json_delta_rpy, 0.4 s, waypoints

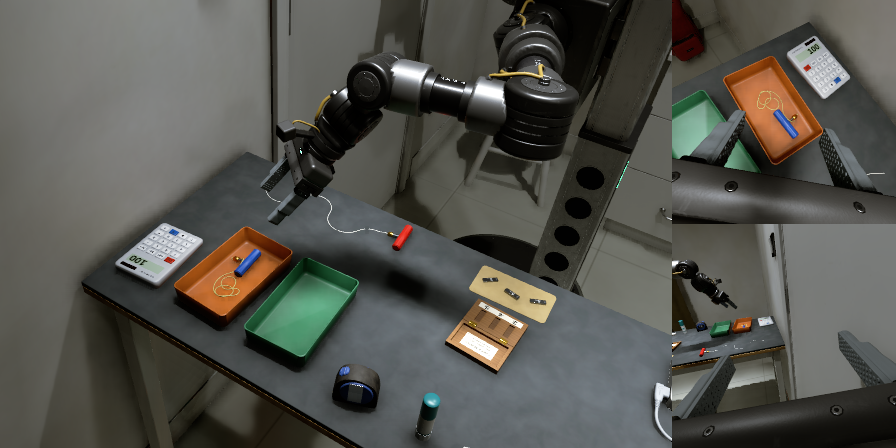R 505 -105 316, 19 98 -7, 98 -18 13, 110. L 314 741 180, 45 44 -78, 70 -72 0, 79. Camera -193 1435 909, 36 -65 -67, -85 -52 6

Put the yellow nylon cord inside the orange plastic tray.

{"done": true}
